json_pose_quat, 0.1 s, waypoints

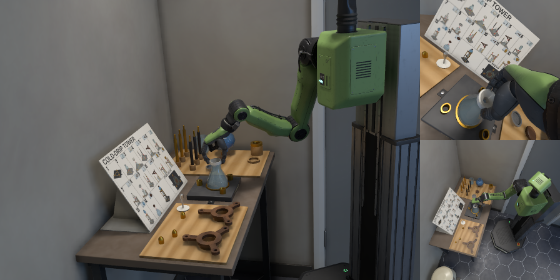R 457 -273 122, 0 0 -100, 89 -46 0, 41, tips 15 17 124, 23 73 125, 7 72 125, -10 43 56. Base. Camera 894 1344 780, -24 -92 -32, -96 28 -8
{"arm": {"position": [0.457, -0.273, 0.122], "rotation": [0.000, -0.854, -0.520, -0.001], "gripper": 0.041, "thumb": [0.015, 0.017, 0.124], "index": [0.023, 0.073, 0.125], "middle": [0.007, 0.072, 0.125], "ring": [-0.010, 0.043, 0.056]}, "base": [0.000, 0.000, 0.000]}

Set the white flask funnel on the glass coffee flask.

{"arm": {"gripper": 0.027, "thumb": [0.015, 0.020, 0.124], "index": [0.024, 0.073, 0.125], "middle": [0.007, 0.072, 0.126], "ring": [-0.010, 0.042, 0.056]}}
